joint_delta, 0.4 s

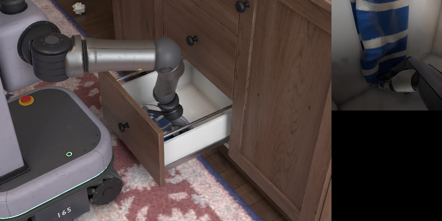R joints 85 24 33 87 -116 -54 63, 414 -219 124, -43 -56 -71, 84 3 -54, 0, tips 12 34 106, 14 45 106, 6 38 53, -9 36 46. Torso joints 224. Camera -325 -1224 1402, 42 62 -66, 82 -58 -2

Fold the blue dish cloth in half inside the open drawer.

R497493504474519506475500t502520492i504481492m500500500r500499500
